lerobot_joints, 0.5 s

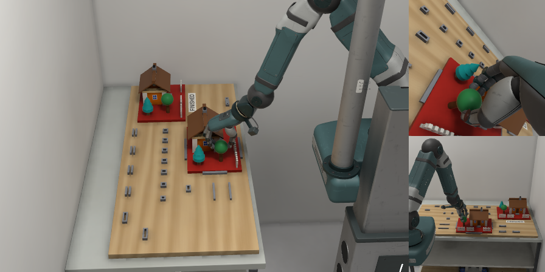R joints -64 35 126 -20 -16, 269 446 94, 18 -3 -98, 22 98 1, 35, tips 13 20 124, 24 70 126, 6 69 125. Torso joints 687. Base. Camera -1079 539 1118, 81 -3 -59, -4 -100 -1
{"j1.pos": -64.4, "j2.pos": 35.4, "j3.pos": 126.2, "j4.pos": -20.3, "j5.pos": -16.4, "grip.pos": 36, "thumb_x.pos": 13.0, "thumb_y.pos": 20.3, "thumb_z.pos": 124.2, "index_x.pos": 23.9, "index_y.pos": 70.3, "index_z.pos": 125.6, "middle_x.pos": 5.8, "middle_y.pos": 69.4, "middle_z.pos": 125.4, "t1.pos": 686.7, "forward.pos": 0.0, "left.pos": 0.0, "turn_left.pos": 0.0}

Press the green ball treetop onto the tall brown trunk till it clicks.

{"j1.pos": -64.4, "j2.pos": 35.4, "j3.pos": 126.1, "j4.pos": -20.4, "j5.pos": -16.4, "grip.pos": 66, "thumb_x.pos": 14.5, "thumb_y.pos": 6.2, "thumb_z.pos": 124.3, "index_x.pos": 24.0, "index_y.pos": 86.2, "index_z.pos": 125.6, "middle_x.pos": 5.8, "middle_y.pos": 86.3, "middle_z.pos": 125.4, "t1.pos": 686.6, "forward.pos": -0.1, "left.pos": 0.0, "turn_left.pos": 0.0}
